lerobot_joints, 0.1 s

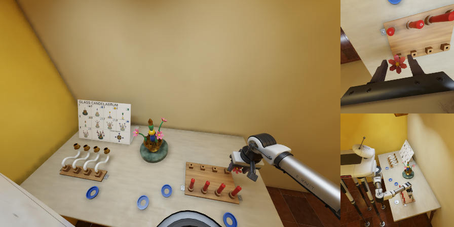R joints 86 99 -97 122 -87 76 22, 621 -172 925, 5 2 -100, -23 97 1, 54. Torso joints 681. Base. Camera 250 32 1485, 73 29 -62, 37 -93 0
{"j1.pos": 85.9, "j2.pos": 99.3, "j3.pos": -97.3, "j4.pos": 122.2, "j5.pos": -86.8, "j6.pos": 75.7, "j7.pos": 22.2, "grip.pos": 49, "t1.pos": 681.1, "forward.pos": 0.0, "left.pos": 0.0, "turn_left.pos": 0.0}

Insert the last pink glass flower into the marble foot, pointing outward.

{"j1.pos": 85.9, "j2.pos": 99.3, "j3.pos": -97.4, "j4.pos": 122.2, "j5.pos": -86.8, "j6.pos": 75.7, "j7.pos": 22.2, "grip.pos": 44, "t1.pos": 681.1, "forward.pos": -0.2, "left.pos": 0.2, "turn_left.pos": 0.0}
